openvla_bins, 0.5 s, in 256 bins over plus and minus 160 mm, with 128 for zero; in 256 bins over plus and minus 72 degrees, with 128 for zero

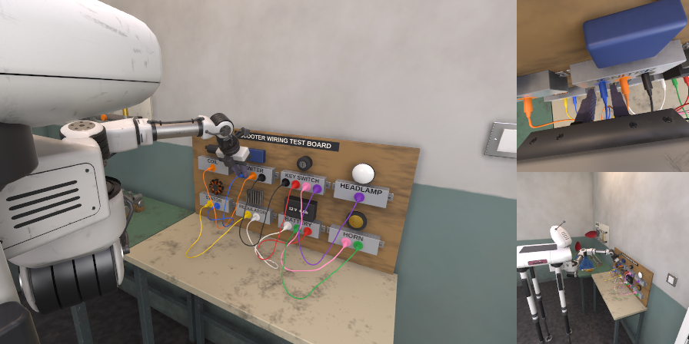R -64 2 980, 24 66 71, 88 17 -44, 26. Base. Camera 563, 3 -95 -30

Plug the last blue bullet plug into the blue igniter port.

116 123 101 127 128 129 61 128 128 128
